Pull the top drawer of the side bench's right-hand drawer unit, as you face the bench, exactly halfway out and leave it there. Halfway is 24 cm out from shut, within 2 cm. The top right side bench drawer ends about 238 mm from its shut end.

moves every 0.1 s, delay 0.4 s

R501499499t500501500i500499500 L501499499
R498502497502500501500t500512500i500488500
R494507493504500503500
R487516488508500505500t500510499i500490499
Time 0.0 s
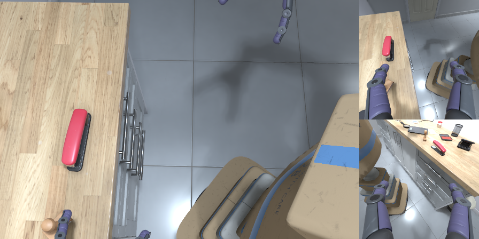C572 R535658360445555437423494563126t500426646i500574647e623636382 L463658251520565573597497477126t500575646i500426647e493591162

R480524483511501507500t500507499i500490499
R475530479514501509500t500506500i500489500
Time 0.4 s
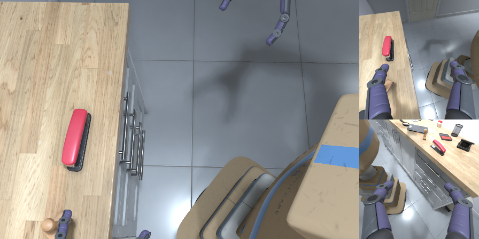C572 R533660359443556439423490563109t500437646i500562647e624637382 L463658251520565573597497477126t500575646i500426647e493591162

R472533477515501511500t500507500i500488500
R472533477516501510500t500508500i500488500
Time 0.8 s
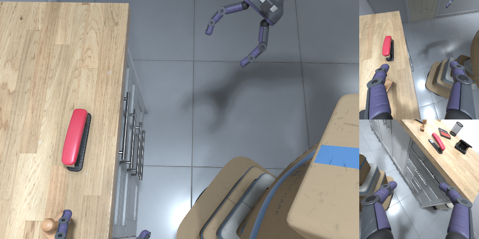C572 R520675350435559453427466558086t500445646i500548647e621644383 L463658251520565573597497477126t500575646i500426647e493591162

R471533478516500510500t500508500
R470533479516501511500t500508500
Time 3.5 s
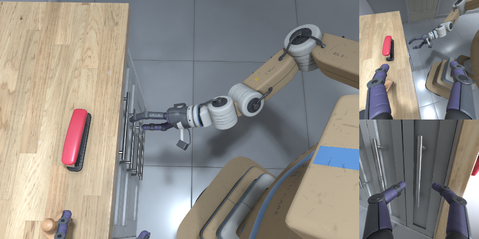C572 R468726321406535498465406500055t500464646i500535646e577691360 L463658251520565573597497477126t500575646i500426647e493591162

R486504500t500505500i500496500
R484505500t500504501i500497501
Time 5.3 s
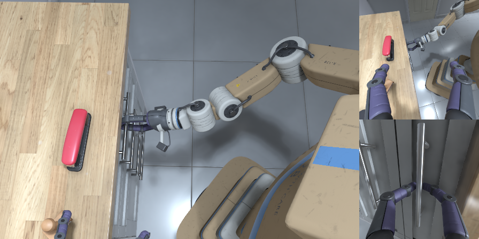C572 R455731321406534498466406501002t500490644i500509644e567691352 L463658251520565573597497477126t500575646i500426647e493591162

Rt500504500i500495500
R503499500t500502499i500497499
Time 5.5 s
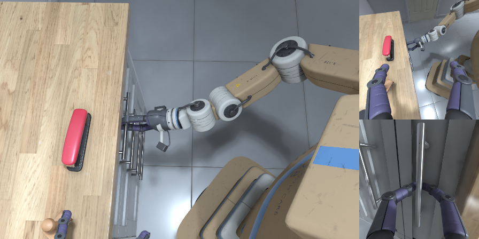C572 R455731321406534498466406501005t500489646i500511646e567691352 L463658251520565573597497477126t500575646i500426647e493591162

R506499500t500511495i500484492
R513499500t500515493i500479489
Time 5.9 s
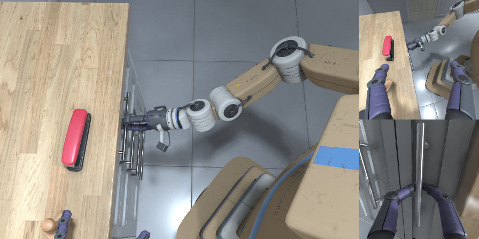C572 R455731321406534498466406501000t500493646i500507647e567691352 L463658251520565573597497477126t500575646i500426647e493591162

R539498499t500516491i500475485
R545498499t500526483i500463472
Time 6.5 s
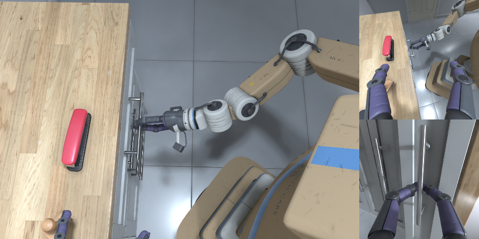C572 R470731321406534498466406501000t500496645i500503645e578693359 L463658251520565573597497477126t500575646i500426647e493591162

R541499499
R538498499
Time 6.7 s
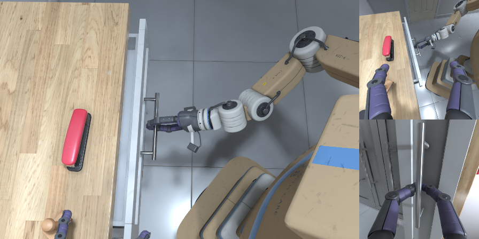C572 R480731321406534498466406501000t500495645i500504645e585694362 L463658251520565573597497477126t500575646i500426647e493591162

R535497499
R531498500t500526483
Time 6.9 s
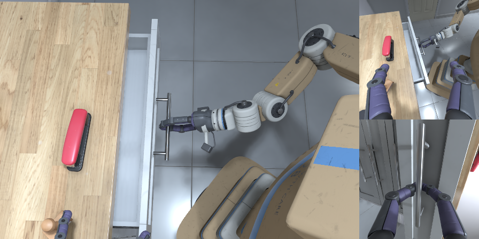C572 R489731320406534498466406501000t500495645i500504645e591694364 L463658251520565573597497477126t500575646i500426647e493591162

R527498500
R524498499
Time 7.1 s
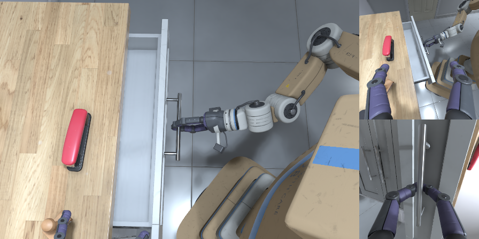C572 R495731320406534498466406501000t500496645i500502644e594695364 L463659251520565573597496477126t500575646i500426647e493591162

R520498499e512499502
R517498500
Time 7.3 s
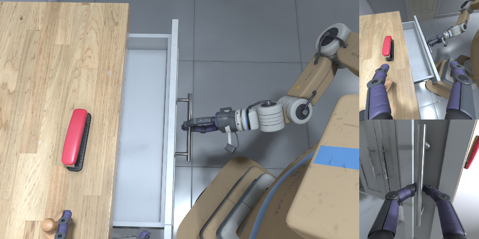C572 R502731320406534498466406501000t500495645i500502645e600695365 L463658251520565573597497477126t500575646i500426647e493591162

R514499500
R510499500
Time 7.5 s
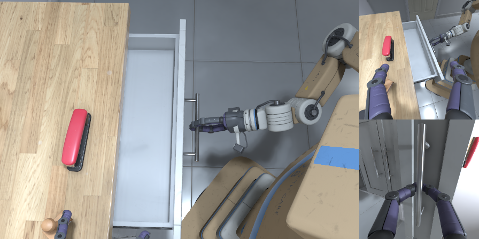C572 R507731320406534498466406501000t500495645i500503645e605696365 L463658251520565573597497477126t500575646i500426647e493591162

R507499499
R505499500
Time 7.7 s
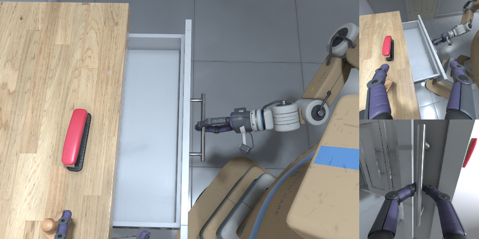C572 R511731320406534498466406501000t500494645i500503645e609695365 L463658251520565573597497477126t500575646i500426647e493591162

R503499500
hold
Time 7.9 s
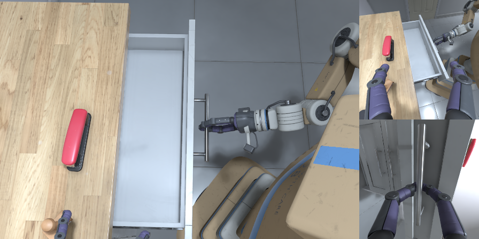C572 R513731320406534498466406501000t500494646i500504645e610695365 L463658251520565573597497477126t500575646i500426647e493591162

hold
Rt500514493i500481490
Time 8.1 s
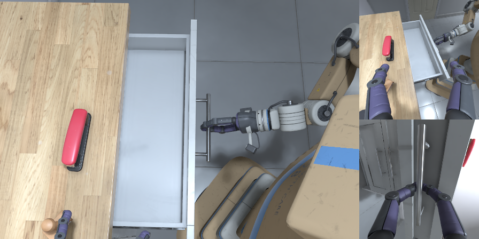C572 R514731320406534498466406501000t500494646i500504645e611695365 L463658251520565573597497477126t500575646i500426647e492591162

Rt500499500i500502501
Rt500487501i500515502
Ri500514501
Rt500491500
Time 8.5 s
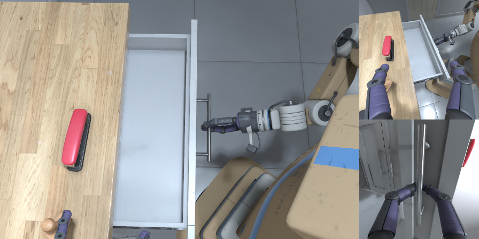C572 R514731320406534498466406501000t500495645i500503645e611695365 L463658251520565573597497477126t500575646i500426647e492591162

hold
hold
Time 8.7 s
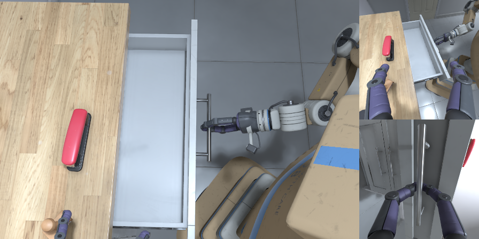C572 R514731320406534498466406501000t500493646i500506646e611695365 L463658251520565573597497477126t500575646i500426647e492591162

hold
R503498501t500488500i500512500
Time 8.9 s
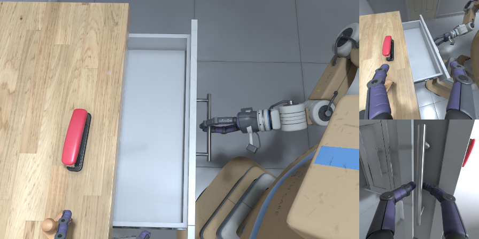C572 R514731320406534498466406501017t500483646i500516647e611695365 L463658251520565573597497477126t500575646i500426647e492591162

R507496503t500482500i500518500
R514494506i500515500
R522491509
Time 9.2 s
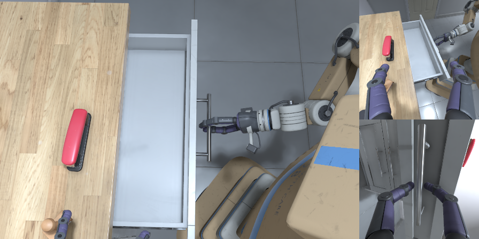C572 R514731320406534498466406501020t500482646i500518647e611695365 L463658251520565573597497477126t500575646i500426647e492591162

R526490513
R528489514
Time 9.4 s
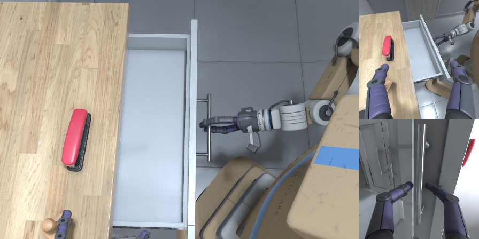C572 R515730321406534498466406501039t500471646i500527647e612695366 L463658251520565573597497477126t500575646i500426647e492591162

R527490514
R526490512
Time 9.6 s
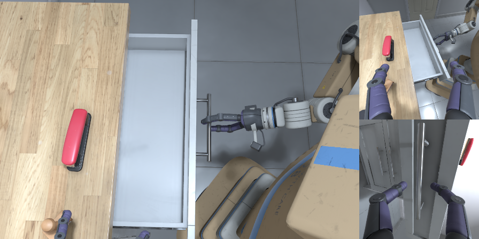C572 R518729322406534498466406501052t500465646i500533647e614694366 L463658251520565573597497477126t500575646i500426647e492591162

R521492510
R514494507
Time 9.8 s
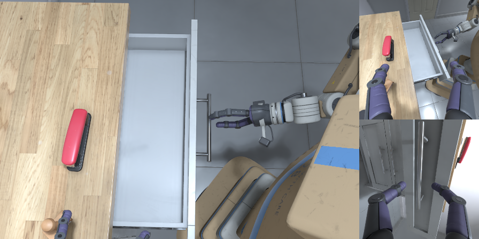C572 R525727326406534498466406501055t500464646i500535647e622688369 L463658251520565573597497477126t500575646i500426647e492591162

R508496504
R504498501
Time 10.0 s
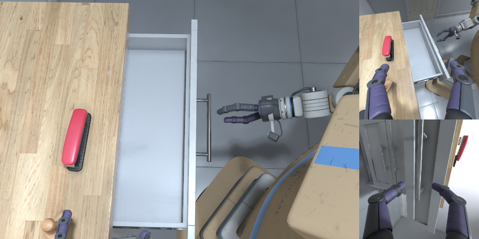C572 R529725328406534498466406501055t500464646i500535647e625686370 L463658251520565573597497477126t500575646i500426647e492591162

hold
hold
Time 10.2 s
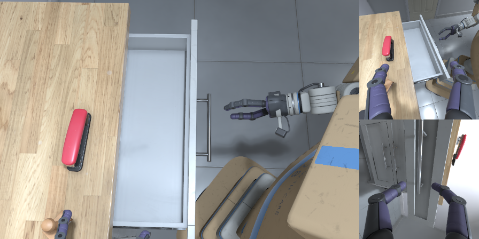C572 R533724330406534498466406501055t500464646i500535647e630682371 L463658251520565573597497477126t500575646i500426647e492591162

hold
hold
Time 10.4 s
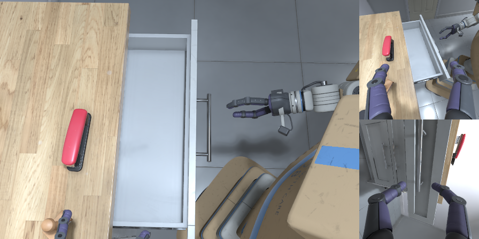C572 R534723331406534498466406501055t500464646i500535647e632680371 L463658251520565573597497477126t500575646i500426647e492591162

hold
hold
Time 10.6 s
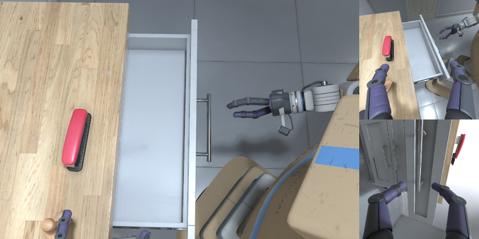C572 R535724330406534498466406501055t500464646i500535647e632680371 L463658251520565573597497477126t500575646i500426647e492591162

hold
hold
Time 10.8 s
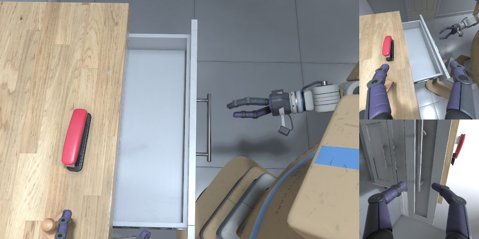C572 R535724330406534498466406501055t500464646i500535647e632680371 L463658251520565573597497477126t500575646i500426647e492591162

hold
hold
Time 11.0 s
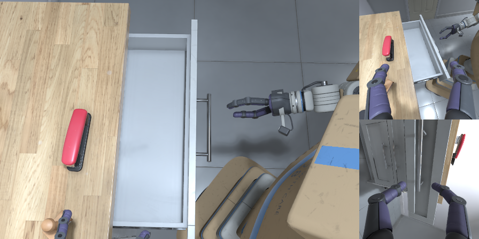C572 R535724330406534498466406501055t500464646i500535647e632680371 L463658251520565573597497477126t500575646i500426647e492591162

hold
hold
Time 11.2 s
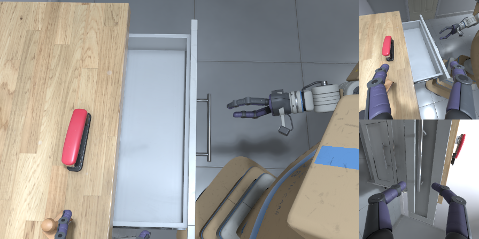C572 R535724330406534498466406501055t500464646i500535647e632680371 L463658251520565573597497477126t500575646i500426647e492591162

done
